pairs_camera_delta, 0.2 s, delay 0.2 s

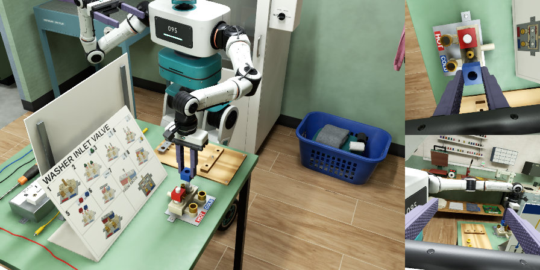R -284 -447 1564, 80 44 -40, -58 45 -68, 128. L -50 118 1329, 0 81 59, -90 -26 36, 34. Base. Camera 992, 0 -81 -59

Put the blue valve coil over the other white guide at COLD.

R: position x=+0 y=+0 z=+0 | L: position x=+0 y=+24 z=+18 grip=-8 | base forward=+0 left=+0 turn_left=+0.0
